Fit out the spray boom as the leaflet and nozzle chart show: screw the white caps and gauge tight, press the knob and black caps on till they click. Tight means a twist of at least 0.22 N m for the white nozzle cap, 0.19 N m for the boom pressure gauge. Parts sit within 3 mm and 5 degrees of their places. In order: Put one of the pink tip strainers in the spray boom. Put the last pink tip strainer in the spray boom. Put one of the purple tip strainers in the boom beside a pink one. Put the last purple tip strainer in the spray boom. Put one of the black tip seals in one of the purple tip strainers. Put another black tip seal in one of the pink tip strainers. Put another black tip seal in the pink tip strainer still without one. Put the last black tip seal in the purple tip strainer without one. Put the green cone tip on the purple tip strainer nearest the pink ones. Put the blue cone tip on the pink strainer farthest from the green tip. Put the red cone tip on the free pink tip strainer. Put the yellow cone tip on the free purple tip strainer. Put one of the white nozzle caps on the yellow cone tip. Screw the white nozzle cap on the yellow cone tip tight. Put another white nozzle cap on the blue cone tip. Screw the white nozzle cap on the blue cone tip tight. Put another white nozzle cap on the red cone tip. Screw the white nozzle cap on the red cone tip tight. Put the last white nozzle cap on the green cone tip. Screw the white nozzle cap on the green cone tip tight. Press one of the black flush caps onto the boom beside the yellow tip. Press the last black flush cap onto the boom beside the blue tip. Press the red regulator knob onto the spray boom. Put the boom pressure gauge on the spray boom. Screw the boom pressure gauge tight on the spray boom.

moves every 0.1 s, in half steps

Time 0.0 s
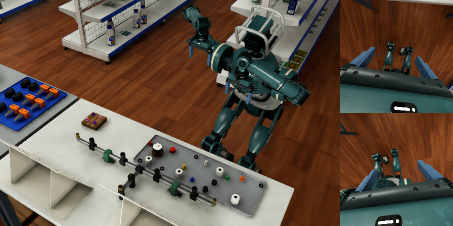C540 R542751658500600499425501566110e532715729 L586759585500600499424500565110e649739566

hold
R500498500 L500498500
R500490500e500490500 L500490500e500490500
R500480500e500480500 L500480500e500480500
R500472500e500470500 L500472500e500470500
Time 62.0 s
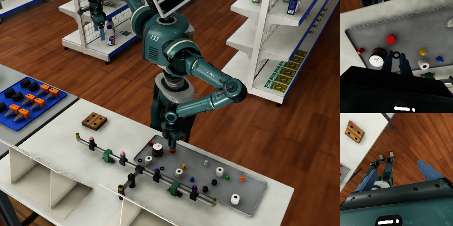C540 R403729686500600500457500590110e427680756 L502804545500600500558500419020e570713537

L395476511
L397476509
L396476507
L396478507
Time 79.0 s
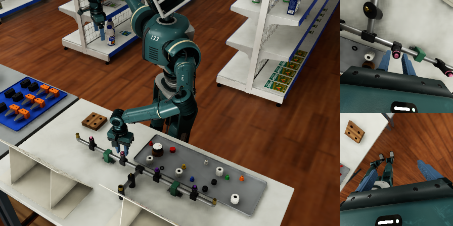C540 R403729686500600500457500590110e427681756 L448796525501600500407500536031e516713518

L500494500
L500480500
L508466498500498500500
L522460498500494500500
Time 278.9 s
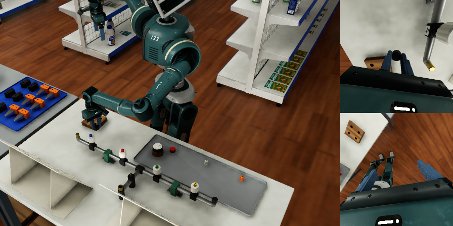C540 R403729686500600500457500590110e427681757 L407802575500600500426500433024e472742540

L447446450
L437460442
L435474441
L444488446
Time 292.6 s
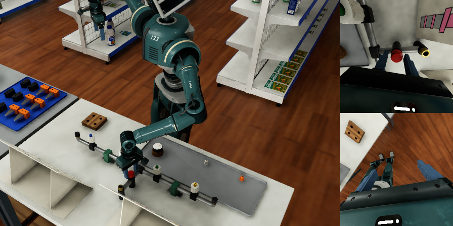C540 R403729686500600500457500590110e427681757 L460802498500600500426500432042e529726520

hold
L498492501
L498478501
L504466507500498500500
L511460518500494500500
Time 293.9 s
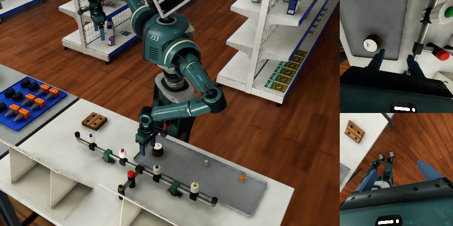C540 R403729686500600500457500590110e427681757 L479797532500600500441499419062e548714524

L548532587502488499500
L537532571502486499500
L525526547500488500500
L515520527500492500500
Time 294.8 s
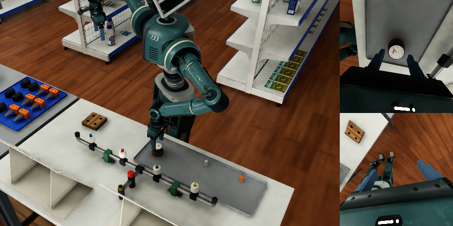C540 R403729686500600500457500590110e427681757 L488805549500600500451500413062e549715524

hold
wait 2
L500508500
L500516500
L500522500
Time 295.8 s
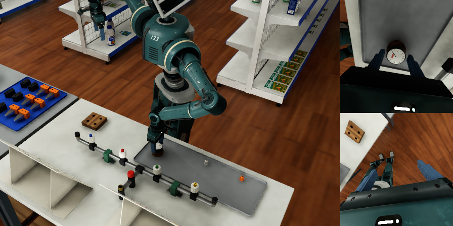C540 R403729686500600500457500590110e427681757 L488812549500600500451500413062e547718523

hold
L500500500500500500476
hold
hold
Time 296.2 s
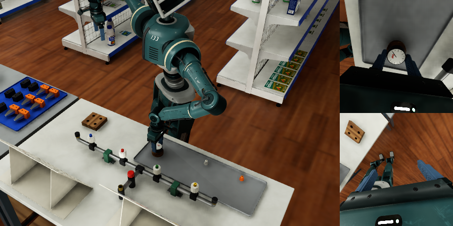C540 R403729686500600500457500590110e427681757 L488812549500600500451500413049e547718523

hold
hold
hold
L500488500
L498472499
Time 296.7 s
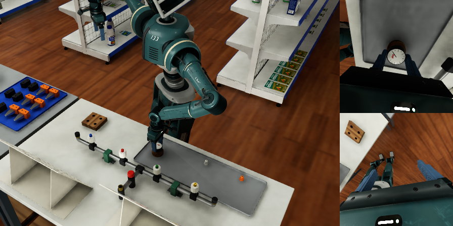C540 R403729686500600500457500590110e427681757 L488810549500600500451500413049e547718523

L495448489
L490432478
L479428454
L467436430
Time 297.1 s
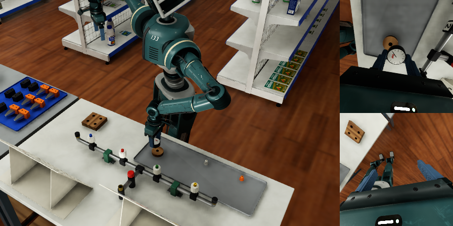C540 R403729686500600500457500590110e427681757 L484796542500600501451500413049e551712525

L458448414498500499500
L457460408
L456470406
L454474405
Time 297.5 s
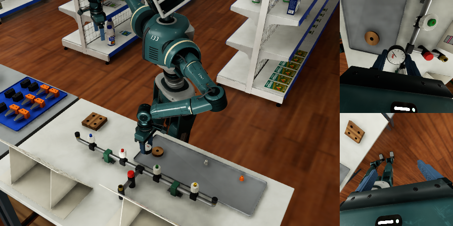C540 R403729686500600500457500590110e427681757 L475788522501600500451500413049e548713524

L453480403
L453486401
L455492400e448522485
L453496401e438518485
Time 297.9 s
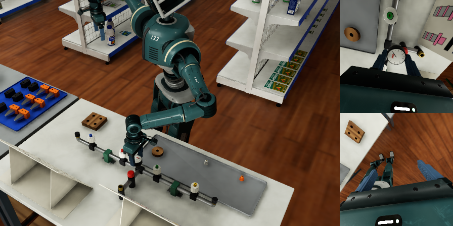C540 R403729686500600500457500590110e427681757 L466785501501600501451501413049e538719521

L453500401
L456510404
L464518419
L473524439
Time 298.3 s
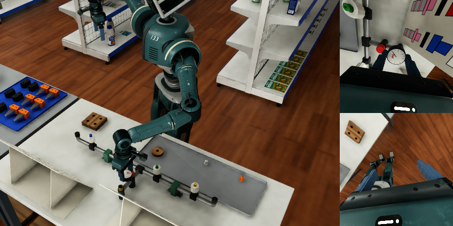C540 R403729686500600500457500590110e427681757 L457787482500600501451501413049e523724519

L484524463
L491518482
L498510494
L499504498
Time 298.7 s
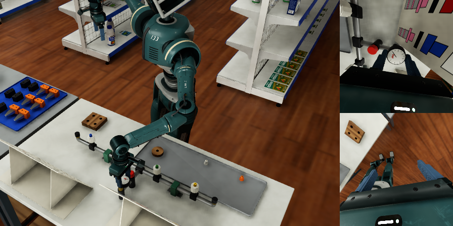C540 R403729686500600500457500590110e427681757 L455790479500600500451500413049e518726519

hold
L500500500
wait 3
L491504506
L482508511
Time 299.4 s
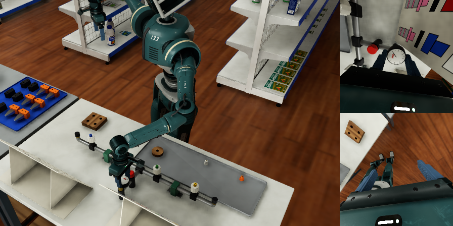C540 R403729686500600500457500590110e427681757 L454791480500600500451500413049e518726519

L477514514
L477516514
L486516510
L495514503
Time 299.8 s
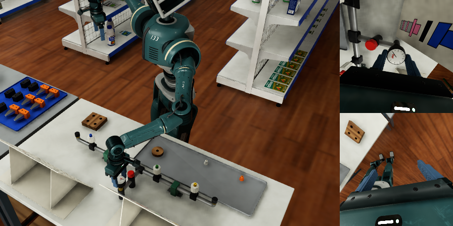C540 R403729686500600500457500590110e427681757 L450794482501600500451500413049e514728519

L500512500
L500512500
hold
hold
hold
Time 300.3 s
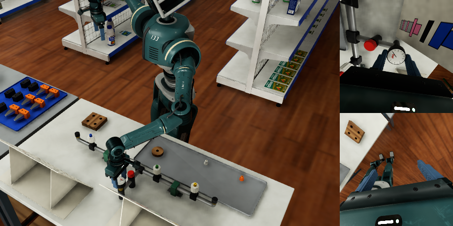C540 R403729686500600500457500590110e427681757 L450795482500600500451500413049e514729519

L502508501500542500500
L502508501500586500500
L501508502500604500500
L501508502500604500500
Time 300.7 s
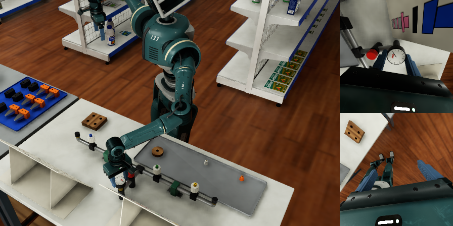C540 R403729686500600500457500590110e427681757 L450795482500600500421500439049e514728519

L501506502500604500500
L501506502500606500500
L502506501501606502500
L502504501501606502500
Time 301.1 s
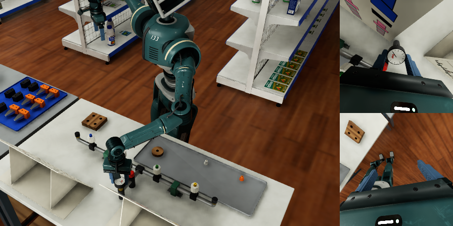C540 R403729686500600500457500590110e427681757 L450795482500600499402500520049e514728519

L501504502500606500500
L501504502500598500500
L501504502502562499500
L502504501502524499514
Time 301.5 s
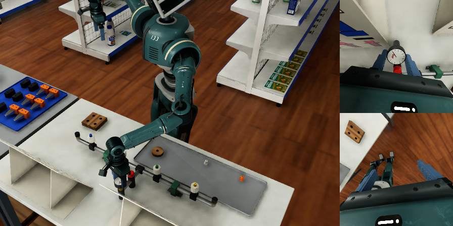C540 R403729686500600500457500590110e427681757 L450795482500600499433501574049e514728519

L502504501502506499506
hold
hold
hold
hold
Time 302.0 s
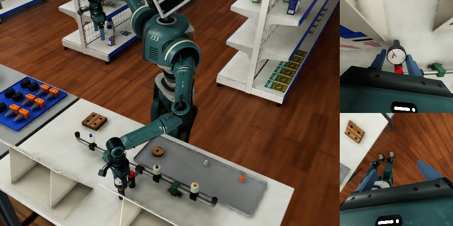C540 R403729686500600500457500590110e427681757 L451796482500600500435500576055e514728519

L498500499500484500500
L498500499498464501500
L498498501498436501500
L500500500500410500500
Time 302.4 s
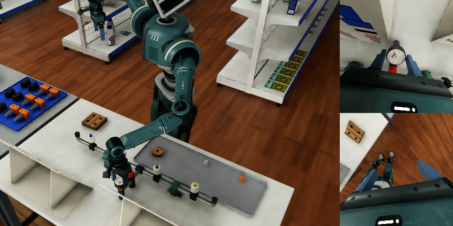C540 R403729686500600500457500590110e427681757 L450795482500600499413500549055e514728519

L500500500500398500500
L500500500500396500500
L501500502500396500500
L500502500500396500500
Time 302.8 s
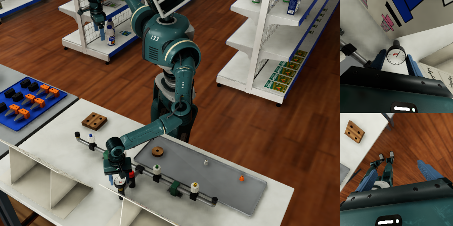C540 R403729686500600500457500590110e427681757 L450795482500600500401500483055e514729519

L500500500500396500500
L500500500500396500500
L500500500500396500500e499494498
L500500500500396500500
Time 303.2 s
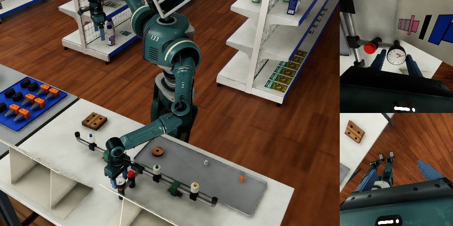C540 R403729686500600500457500590110e427681757 L450796482500600500449500414055e514729519

L500498500500396500500
L500500500500396500500
L500500500500396500500
L500502500500396500500
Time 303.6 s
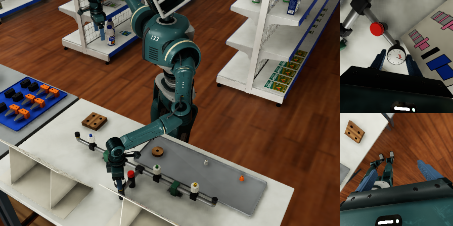C540 R403729686500600500457500590110e427681757 L450795482500600500514500401055e514729519

L500500500500396500500
L500500500500394500500
L500500500500396500500
L500500500499396498500
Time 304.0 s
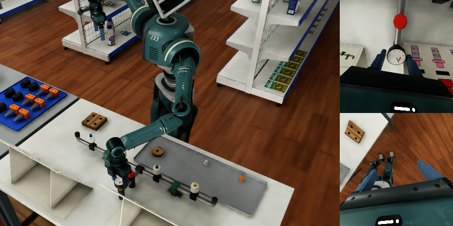C540 R403729686500600500457500590110e427681757 L450796482500600500585500447055e514730520

L500500500499396498500
L500500500500396500500
L500500500500396500500
L500500500500394500500
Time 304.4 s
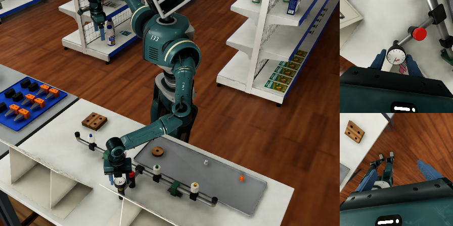C540 R403729686500600500457500590110e427681756 L450795482500600500598500521055e514730520

L500500500500396500500
L500500500500402500500
L500500500500438500500
hold
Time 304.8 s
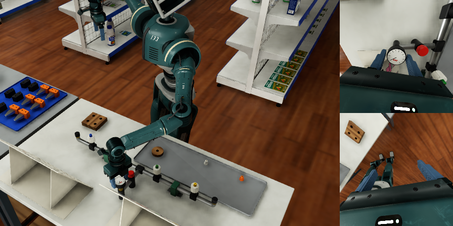C540 R403729686500600500457500590110e427681756 L450795482500600500572500569055e514731520

hold
L500500500500500500483
hold
hold
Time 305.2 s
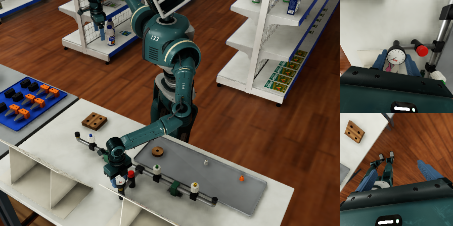C540 R403729686500600500457500590110e427681756 L450795482500600500571500571049e514731520

L500500500
L500500500500508500500
L500500500500546500500
L500500500500584500500
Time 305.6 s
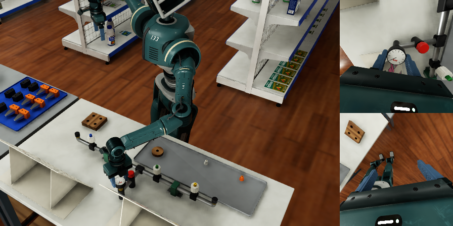C540 R403729686500600500457500590110e427681756 L450795482500600500585500553048e514731520

L500500500500602500500
L500500500500606500500
L500500500500608500500
L500500500500608500500
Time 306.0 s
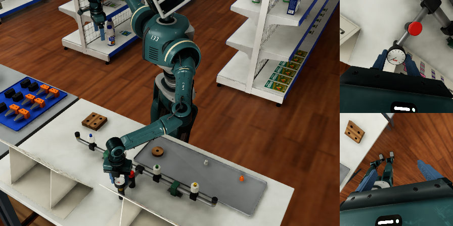C540 R403729686500600500457500590110e427681756 L450796482500600500597500477048e514730520

L500500500500608500500
L500500500500608500500
L500500500500608500500
L500500500500608500500
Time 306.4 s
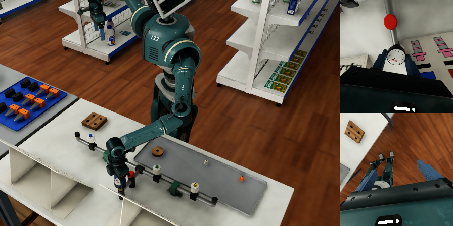C540 R403729686500600500457500590110e427681757 L450796482500600500560500420048e514730520

L500500500500606500500
L498500501500608500500
L498500501501608502500
L498500501501608502500
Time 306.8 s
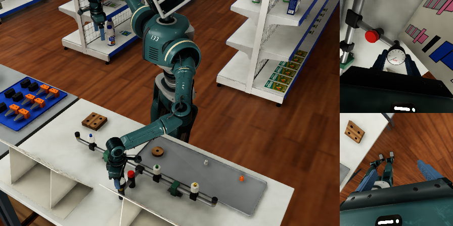C540 R403729686500600500457500590110e427681756 L450796482500600500475500403048e514730520

L500500500500608500500
L500500500500608500500e499492498
L500500500500608500500
L498500501500608500500
